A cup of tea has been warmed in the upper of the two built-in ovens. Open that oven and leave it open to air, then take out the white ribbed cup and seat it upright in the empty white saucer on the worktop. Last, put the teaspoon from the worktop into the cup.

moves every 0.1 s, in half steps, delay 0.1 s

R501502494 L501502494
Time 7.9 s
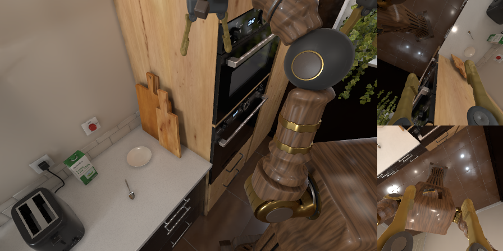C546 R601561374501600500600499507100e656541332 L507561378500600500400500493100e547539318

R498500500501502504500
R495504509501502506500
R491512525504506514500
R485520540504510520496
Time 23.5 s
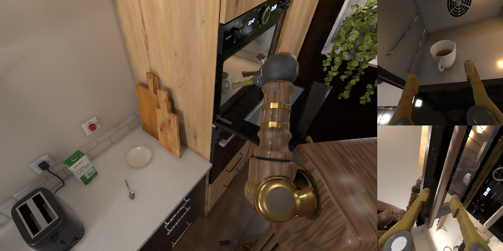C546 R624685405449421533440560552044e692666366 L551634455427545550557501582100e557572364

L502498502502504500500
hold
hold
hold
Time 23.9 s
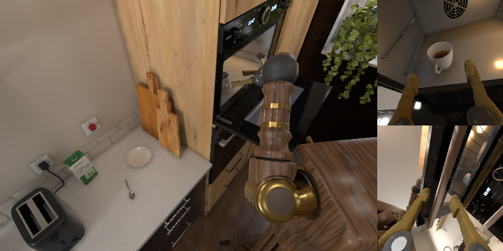C546 R624685405449421533440560552044e692666366 L551634456428545552559500581100e557572365

hold
hold
L501498492
R499500496 L503498492
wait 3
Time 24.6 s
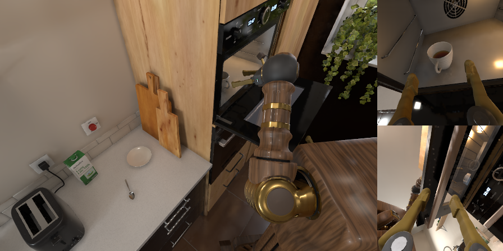C546 R624685405449421533440560552044e692667366 L552634456428545553559500581100e557572364

hold
L484502502500504500500
L469508512500508500500e474542532
L447518529500512500500
R498496496 L433526541500510500500
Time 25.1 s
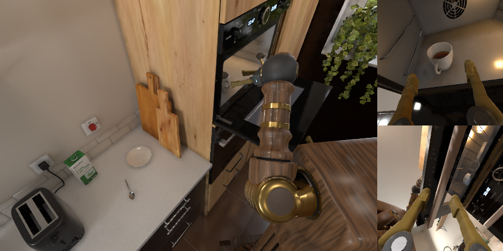C546 R624685405449421533440560552044e692667366 L550634457429545554560500580100e556572365

L428530549
L430530551500504500500
L440528548
L447522541
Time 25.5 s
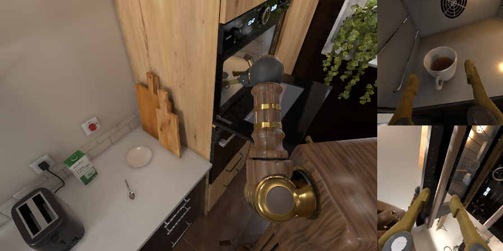C546 R624685405449421533440560552044e692666366 L539639465431545556563500577100e549576368

L459516529
L474512519
L487506508
hold
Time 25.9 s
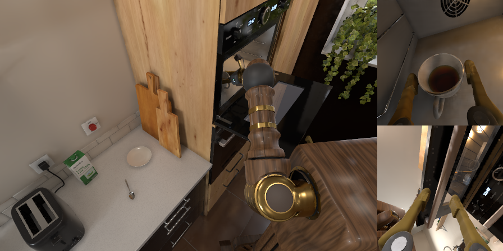C546 R624685405449421533440560552044e692666366 L531642472431545557564501577100e546582372

hold
L501498492500500500495
hold
L501498492
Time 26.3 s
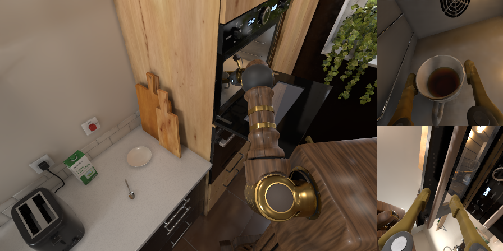C546 R624685405449421533440560552044e692666366 L531643473431545557564500577096e546583372

hold
L501498492500500500460
L501498492500500500460
L501498492500500500460
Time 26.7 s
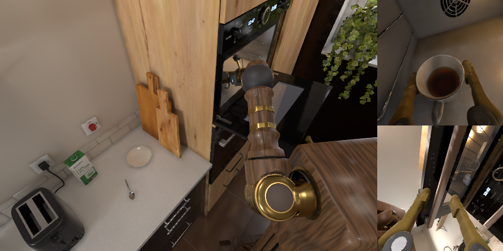C546 R624685405449421533440560552044e692666366 L531643473431545557564501577088e546583372

L501498492500500500490
L501498492500500500490
L501498492500500500490
hold
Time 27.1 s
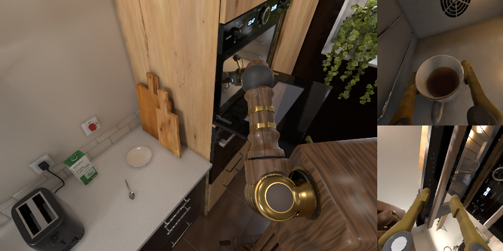C546 R624685405449421533440560552044e692666366 L531643473431545557564501577087e546583372

hold
hold
hold
L501494490
L504490485
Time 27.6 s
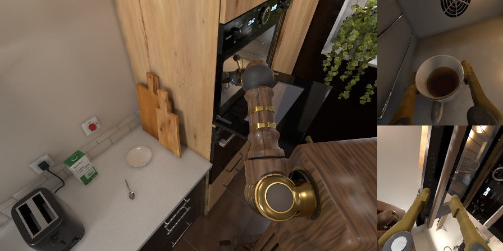C546 R624685405449421533440560552044e692666366 L531643473431545556564501577087e546583372

L507484479502502500500
L514478468
L522474453502500500500e504506503
L532474433502496500500e508498499
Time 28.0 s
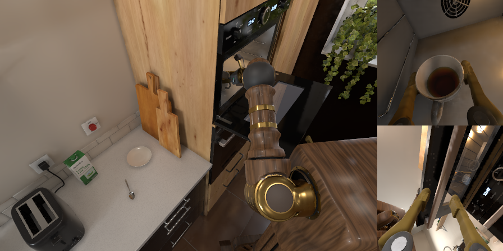C546 R624685405449421533440560552044e692666366 L532641470431545557564500577087e546580371

L542478416502494500500
L550486399500492500500
L556490386500490500500
L559494380500490500500e536486485
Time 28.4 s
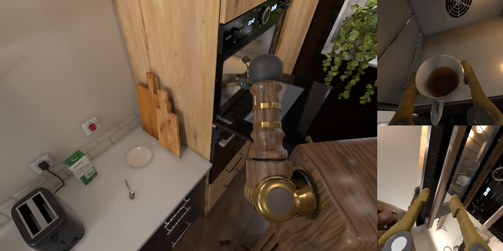C546 R624685405449421533440560552044e692666366 L539638458430545556562499578087e548572366

L559496378500488500500e535490488
L553500376500488500500e531492488
L535504377500488500500e527494491
L513510377500486500500e517494492
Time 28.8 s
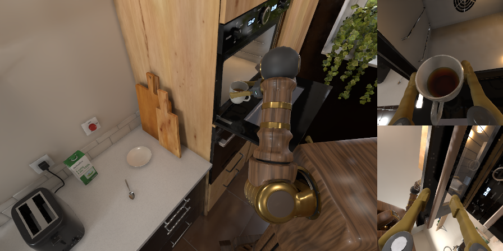C546 R624685405449421533440560552044e692666366 L548638439427544552558499582087e553565359

L483520381500486500500e501496496
L455526385498484500500e488498502
L431534386498484500500e476500505
L415536388498484500500e469502508
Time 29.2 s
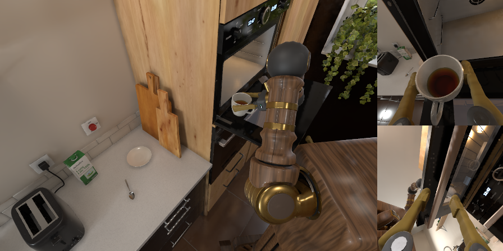C546 R624685405449421533440560552044e692666366 L546642420423544547552499586087e555559354

L408540393500484500500e463506513
L405540401500484500500
L401538418500486498500
L400536440
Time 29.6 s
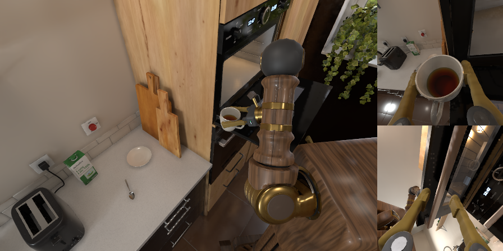C546 R624685405449421533440560552044e692666366 L531648404420544540545499589087e550557352

L395532469e441526532
L394530493e434532537
L391526512498500500500e430536535
L390524524500502500500e430538533
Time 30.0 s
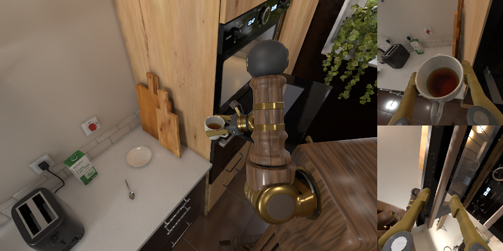C546 R624685405449421533440560552044e692666366 L514654400419545538542499591087e542557353

L389524530500504502500e429540531
L387522532500506502500e429544529
L387522534e429546525
L385522535500506500500e430546523
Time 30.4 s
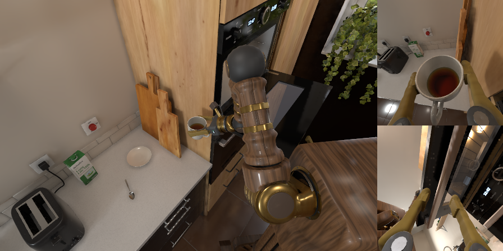C546 R624685405449421533440560552044e692666366 L496658405420544540544500590087e530561355

L387522534e434548522
L385522535500506500500e436550522
L385522533e438554522
L385520535500506502500e440558520
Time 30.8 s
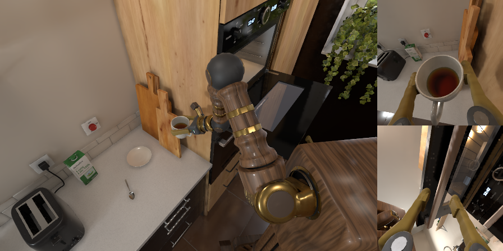C546 R624685405449421533440560552044e692666366 L477662411421545542546499589087e518566356

L385520533500506502500
L385520535500506502500
L385520533500506502500
L385518535
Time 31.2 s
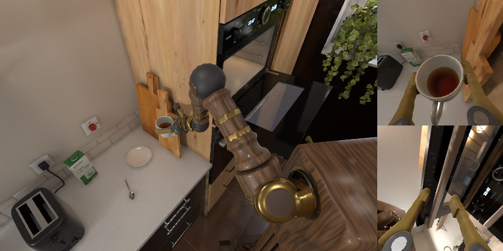C546 R624685405449421533440560552044e692666366 L459667417422545544549500587087e508572356

L385518533500506500500
L387518532
L385518531500506502500e461586523
L387518530e465592525
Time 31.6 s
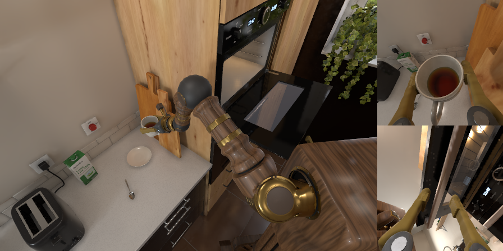C546 R624685405449421533440561552044e692666366 L440671423423545546551500586087e499580356

L387516528500504502500
L388516526500504500500
L400512523500504500500
L415510517
